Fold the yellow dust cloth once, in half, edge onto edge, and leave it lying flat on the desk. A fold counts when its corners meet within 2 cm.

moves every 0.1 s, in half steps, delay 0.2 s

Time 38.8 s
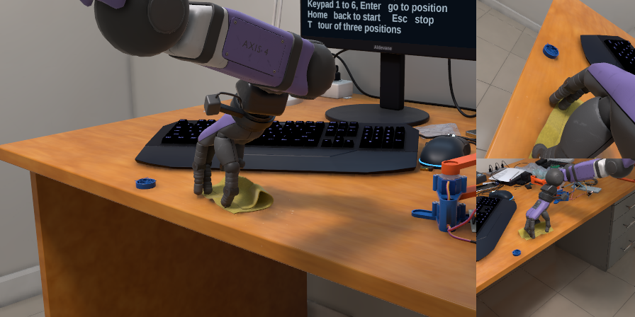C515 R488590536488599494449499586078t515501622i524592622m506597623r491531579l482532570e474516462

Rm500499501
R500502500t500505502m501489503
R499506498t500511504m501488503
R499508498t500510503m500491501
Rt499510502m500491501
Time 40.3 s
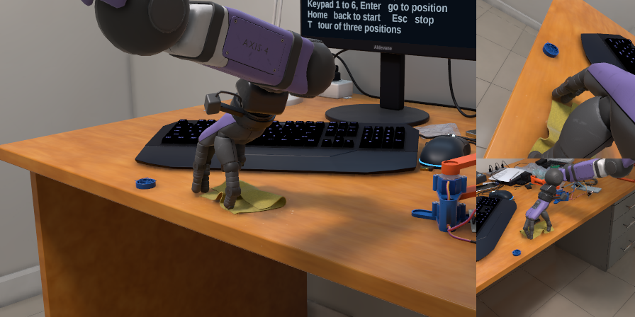C515 R489590536489599492449501586075t516504623i524593622m507594623r492529571l484531561e475516462

Rt498487498m499509499
Rt498490498m500504499r500500502
R500504500m500503500
R499504503t499498500
R501506502t499500500m500501500r500500499l500500501
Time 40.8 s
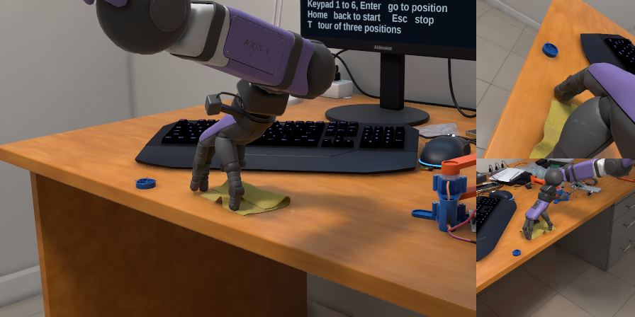C515 R489590537488599493449500586093t515490621i524600620m506602622r491531579l482533570e475516462

Rt499502501
R500506500t499503501m499500500
R498508501t499504501
Rt498505501m499499501
Rt498506501m498499501
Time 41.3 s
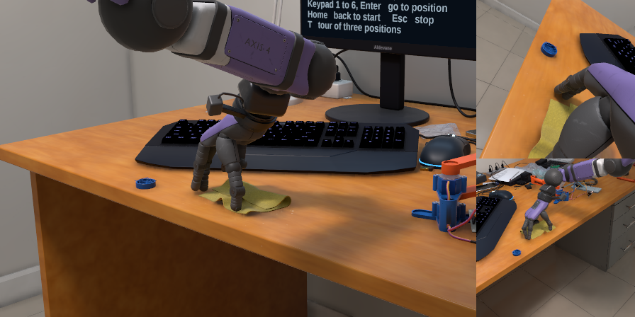C515 R489590537488599493449500586093t516489621i524600620m507603622r491531579l482532570e475515463

R497508499t497507500m498498500
hold
Rt497507500m497498500
Rt497506500
Rt498506500m498498501
Rm498497501
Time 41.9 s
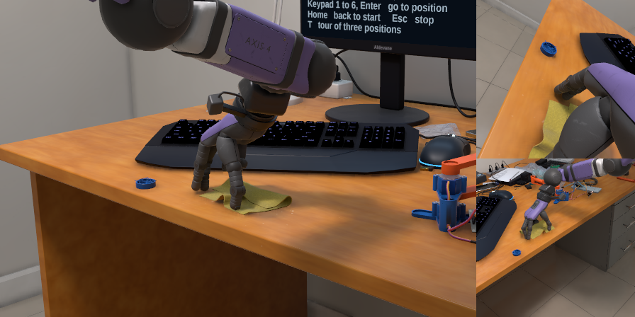C515 R489590538489599493449501586092t515494621i524600620m506602622r491531579l482532570e476515463

R500498500500500500500t499508500i500496501m499493501
R499492498t500514500i500489502m500487500
R496486498501500502500i500490502m501488500
R498474497t501504501i500492502m501495500
R500466500t500501501i500495501m500495500
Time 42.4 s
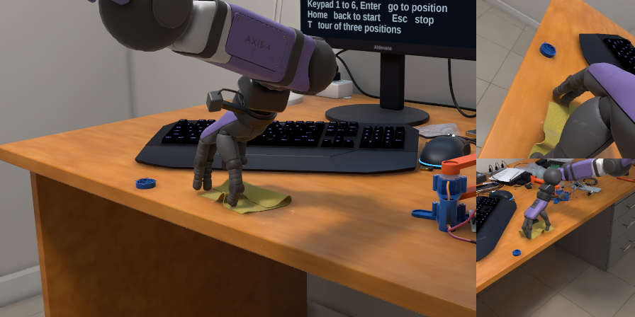C515 R489588537488599493449500586067t515508622i524590622m506590623r491531579l482532570e475515463

R501474502500504500500
R500486500500510500500t500501500
R498492497500516500500
R499490498499520498500t500507499i500496500m500496499r500499497l501499498
R502486499498526497500t500501500i500501500m500499500r500500499l500500501
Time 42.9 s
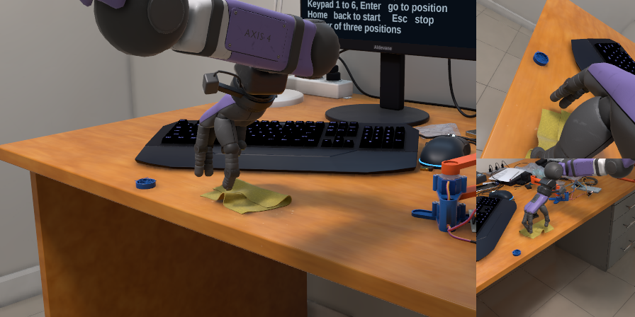C515 R489583537488599494455500589063t515508622i524586623m506586623r491531579l482532570e473517461

R502484499498532497500t500506499i500498500m500497500r500500498l501500499
R502484496501534497500t500497500i500502500m500502501r500500501l500501502
R502482496501534497500m500502500
R505482497500536496500
R507482496500536496500r500500499
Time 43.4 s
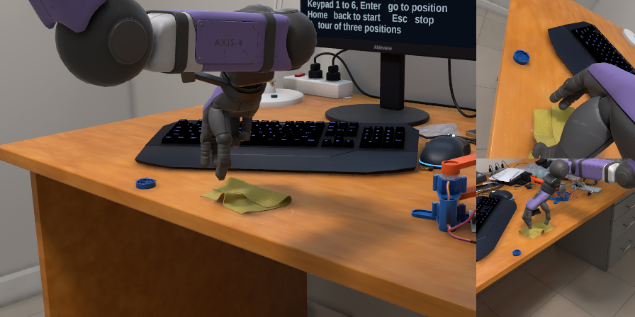C515 R490578537489599496482502598060t515511622i524586623m506585623r491531579l482532570e463524453

R508484493500536496500
R510486494500534496500
R509486495498534497500
R510486494500536496500
R512488493500536496500
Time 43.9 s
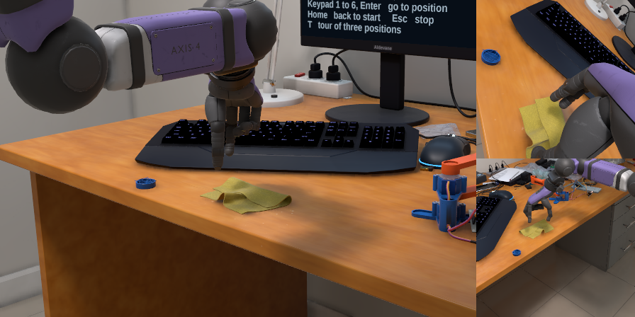C515 R492574536492600498516503599062t515509622i524586623m506586623r491531579l482533570e453529446

R513492490500534496500
R516490493500534496500
R514492489500536496500
R514494489499534494500
R514494489499532494500
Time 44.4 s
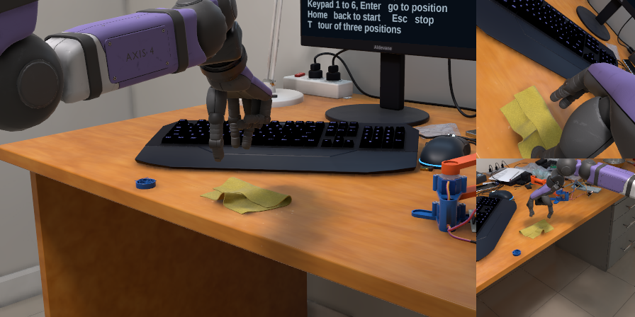C515 R496571533495600501551502586062t515509622i524586623m506586623r491531579l482533570e443531439

R515496491499532494500
R515498491498532497500
R515498491498528497500
R514498492497524495500
R510500494498520497500
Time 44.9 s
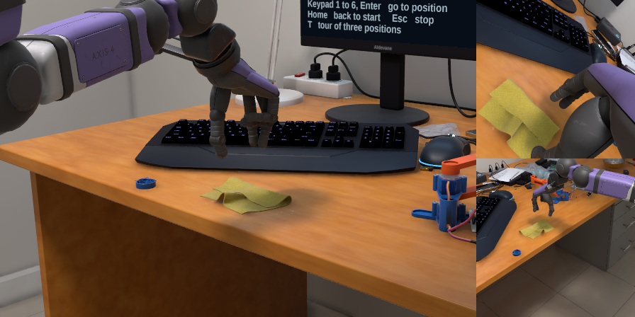C515 R499570531497600501571501570062t515509622i524586623m506586623r491531579l482533570e439531440

R507502496498514497500
R505500497498508497500
R501500502499504498500
hold
hold
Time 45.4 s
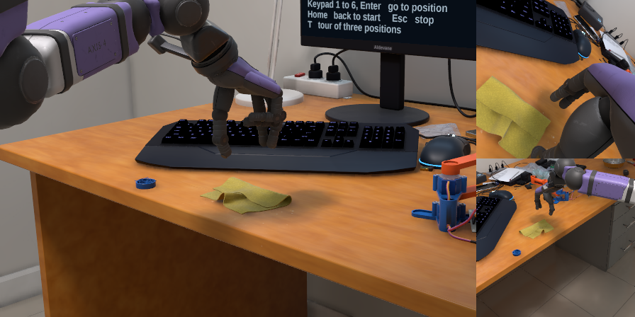C515 R500570530500600500579500562062t515509622i524586623m506586623r491531579l482533570e440531444

R502502499
R506512499499500498500
R511526498500502496500
R515540498500504496500
R518546499499504494500
R518546499500504493500
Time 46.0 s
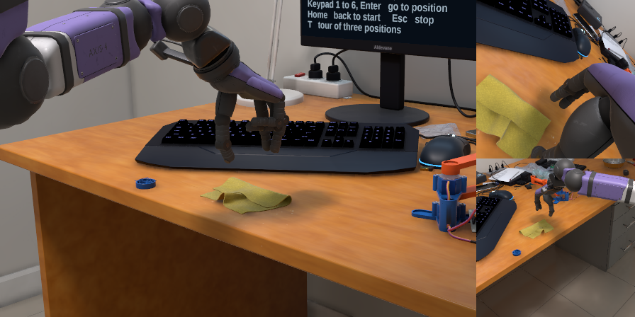C515 R502574530502600500579499561062t515509622i524586623m506586623r491531579l482533570e440531443

R511542498500504493500
R505534497500504496500
R503524501501502497500
hold
R500504500
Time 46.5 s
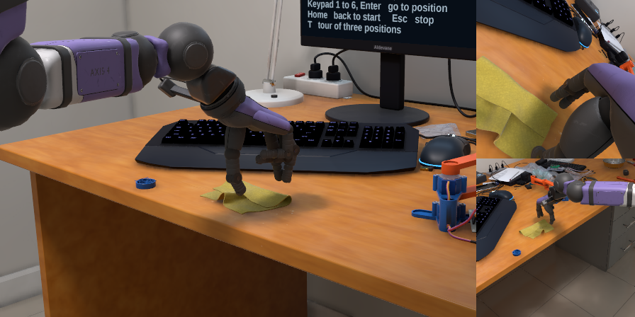C515 R506584529507600499581495558062t515509622i524586623m506586623r491531579l482533570e440531442

hold
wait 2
R500504500
R500508500
R500510500
R500508500
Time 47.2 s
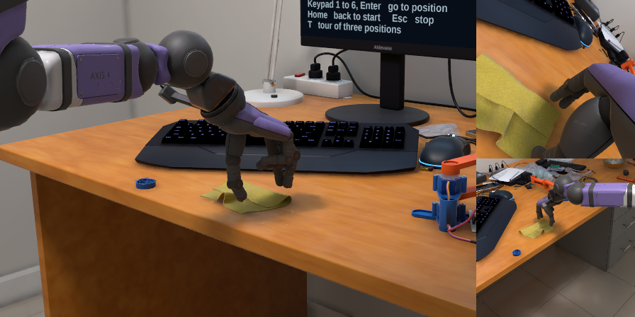C515 R506586529507600499582495558062t515509622i524586623m506586623r491531579l482533570e440531442

R500508500
R500510500
R500510500
R500508500
R500508500
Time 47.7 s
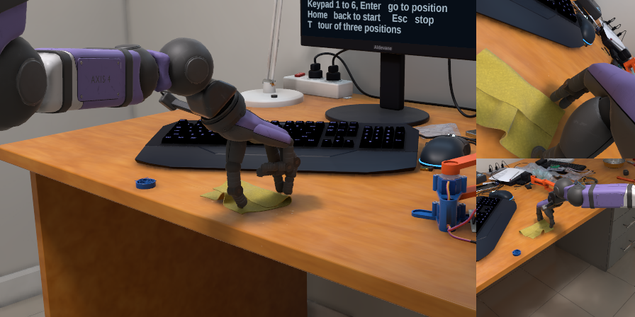C515 R506589529507600499582495558062t515509622i524586623m506586623r491531579l482533570e440531442

R500510500
R500500500
hold
hold
hold
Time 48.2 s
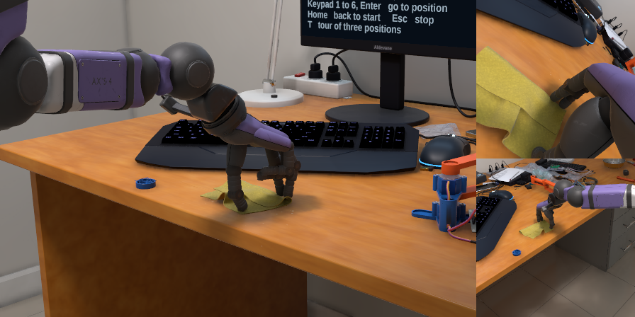C515 R506589529507600499582495558062t515509622i524586623m506586623r491531579l482533570e440531442

hold
hold
R499504498
R499506498
hold
Rm501501501
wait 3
Rm499499499
